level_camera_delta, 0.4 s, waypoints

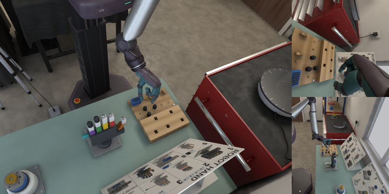R 81 697 435, -9 85 -52, 99 1 -17, 16, tips 15 25 124, 15 69 126, 7 44 74, -10 40 66, -21 39 60. Base. Camera 839, 9 84 54, 99 -11 0

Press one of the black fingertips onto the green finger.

R551583541500485499501t500501500i500500500m500500500r500500500l500500500 B500500500
